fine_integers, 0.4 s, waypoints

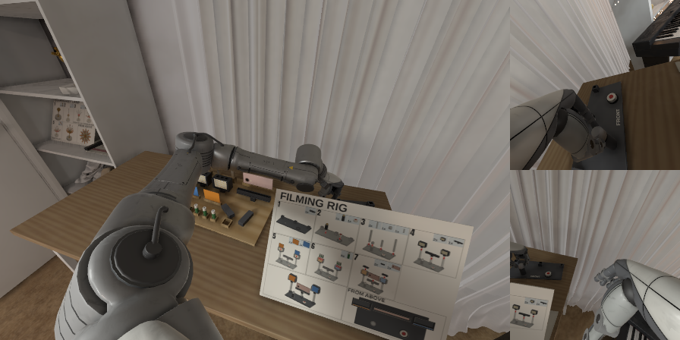R 649 -147 321, -10 28 -96, 98 21 -4, 104, tips 9 -10 133, 25 112 135, 7 113 135, -11 113 131. L 699 277 82, 1 -2 -100, -93 37 -2, 10, tips 16 -32 134, 17 -67 135, 8 -49 68, -11 -47 61. Base. Head 46 33. Camera 123 70 587, 58 61 -55, 72 -69 0
64889,-14684,32089,-18092,-22360,-2285,10370,876,-998,13307,2489,11226,13491,652,11269,13534,-1137,11309,13134,69944,27669,8221,17609,-26006,304,959,1556,-3214,13381,1654,-6731,13504,751,-4855,6757,-1085,-4669,6052,0,0,0,8092,5718

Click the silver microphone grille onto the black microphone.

64879,-14679,32095,-18092,-22359,-2286,10370,877,-993,13308,2491,11222,13493,654,11266,13535,-1140,11305,13136,69956,27660,7995,17615,-26005,313,0,1557,-5123,12780,1936,-4994,12920,747,-4858,6750,-1084,-4677,6054,3,2,2,8087,5717
